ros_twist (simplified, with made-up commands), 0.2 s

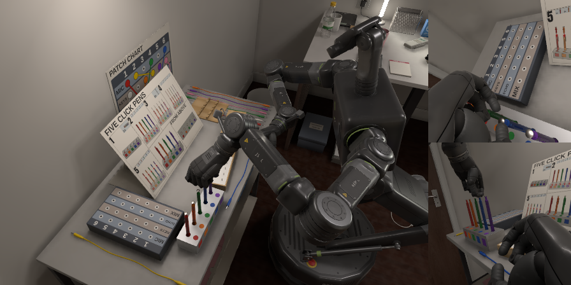R 376 112 855, 3 89 -45, 86 20 46, 4, tips 17 33 106, 18 61 108, 6 43 74, -10 40 66, -21 39 60. L 553 324 941, -1 0 -100, -84 -55 1, 8, tips 17 -31 106, 18 -63 108, 6 -44 74, -10 -42 62, -22 -40 56. Base. Camera 442 915 1695, 10 -71 -70, -99 -14 0

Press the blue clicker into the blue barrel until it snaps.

right_twist: {linear: {x: 0.000, y: 0.000, z: 0.000}, angular: {x: 0.00, y: 0.00, z: 0.00}}
right_gripper: {position: 0.004}
right_thumb: {thumb_x: 0.000, thumb_y: 0.000, thumb_z: 0.000}
right_index: {index_x: 0.000, index_y: 0.000, index_z: 0.000}
right_middle: {middle_x: 0.000, middle_y: 0.000, middle_z: 0.000}
right_ring: {ring_x: 0.000, ring_y: 0.000, ring_z: 0.000}
right_little: {little_x: 0.000, little_y: 0.000, little_z: 0.000}
left_twist: {linear: {x: -0.044, y: 0.049, z: 0.100}, angular: {x: 0.00, y: 0.00, z: 0.00}}
left_gripper: {position: 0.008}
left_thumb: {thumb_x: 0.000, thumb_y: 0.000, thumb_z: 0.000}
left_index: {index_x: 0.000, index_y: 0.000, index_z: 0.000}
left_middle: {middle_x: 0.000, middle_y: 0.000, middle_z: 0.000}
left_ring: {ring_x: 0.000, ring_y: 0.001, ring_z: 0.008}
left_little: {little_x: 0.004, little_y: 0.000, little_z: 0.008}
cmd_vel: {linear: {x: 0.000, y: 0.000}, angular: {z: 0.00}}
